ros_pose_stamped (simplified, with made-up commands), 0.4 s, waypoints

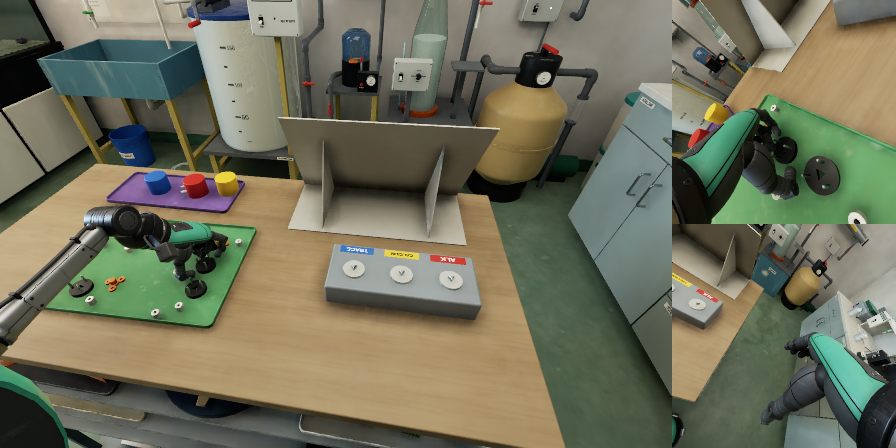R 380 -321 257, -1 0 -100, 100 0 -1, 96, tips 15 -12 123, 21 106 124, 4 106 125, -13 107 122, -28 104 102. L 459 437 4, -1 2 -100, -95 31 1, 34, tips 15 -13 110, 15 -80 111, 6 -43 75, -10 -40 66, -22 -39 60. Base. Head 17 39. Camera 102 25 532, 71 23 -66, 30 -96 -1
right_pose: {position: {x: 0.3803, y: -0.3214, z: 0.2572}, orientation: {x: -0.706, y: -0.709, z: 0.004, w: 0.003}}
right_gripper: {position: 0.0960}
right_thumb: {thumb_x: 0.0150, thumb_y: -0.0120, thumb_z: 0.1231}
right_index: {index_x: 0.0211, index_y: 0.1057, index_z: 0.1242}
right_middle: {middle_x: 0.0040, middle_y: 0.1062, middle_z: 0.1253}
right_ring: {ring_x: -0.0125, ring_y: 0.1067, ring_z: 0.1216}
right_little: {little_x: -0.0281, little_y: 0.1044, little_z: 0.1022}
left_pose: {position: {x: 0.4585, y: 0.4366, z: 0.0042}, orientation: {x: -0.586, y: 0.810, z: 0.008, w: 0.003}}
left_gripper: {position: 0.0341}
left_thumb: {thumb_x: 0.0154, thumb_y: -0.0125, thumb_z: 0.1103}
left_index: {index_x: 0.0155, index_y: -0.0799, index_z: 0.1106}
left_middle: {middle_x: 0.0062, middle_y: -0.0435, middle_z: 0.0748}
left_ring: {ring_x: -0.0101, ring_y: -0.0401, ring_z: 0.0663}
left_little: {little_x: -0.0216, little_y: -0.0391, little_z: 0.0597}
base: {forward: 0.0000, left: 0.0000, turn_left: 0.000}
head: {pan: 0.301, tilt: 0.681}

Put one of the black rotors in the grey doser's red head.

right_pose: {position: {x: 0.3813, y: -0.3207, z: 0.2571}, orientation: {x: -0.706, y: -0.709, z: 0.004, w: 0.003}}
right_thumb: {thumb_x: 0.0149, thumb_y: -0.0119, thumb_z: 0.1231}
left_pose: {position: {x: 0.4564, y: 0.4374, z: 0.0058}, orientation: {x: -0.586, y: 0.810, z: 0.010, w: -0.001}}
left_gripper: {position: 0.0269}
left_thumb: {thumb_x: 0.0164, thumb_y: -0.0175, thumb_z: 0.1063}
left_index: {index_x: 0.0165, index_y: -0.0759, index_z: 0.1076}
left_middle: {middle_x: 0.0062, middle_y: -0.0442, middle_z: 0.0744}
left_ring: {ring_x: -0.0102, ring_y: -0.0402, ring_z: 0.0665}
left_little: {little_x: -0.0212, little_y: -0.0389, little_z: 0.0604}
base: {forward: 0.0001, left: 0.0000, turn_left: 0.000}
